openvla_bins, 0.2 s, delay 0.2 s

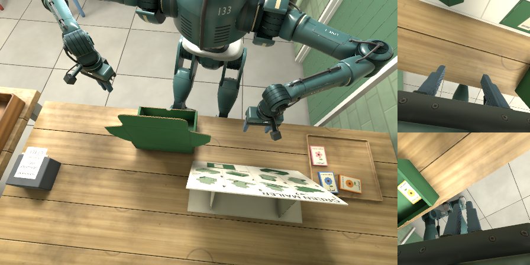R -341 -168 787, -2 40 91, -91 -39 16, 12. L 212 -13 780, -2 40 91, -100 -6 0, 70. Base. Camera 829, 2 -40 -91

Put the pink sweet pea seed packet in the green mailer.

128 128 128 128 128 128 27 172 139 125 129 127 127 162 128 128 128
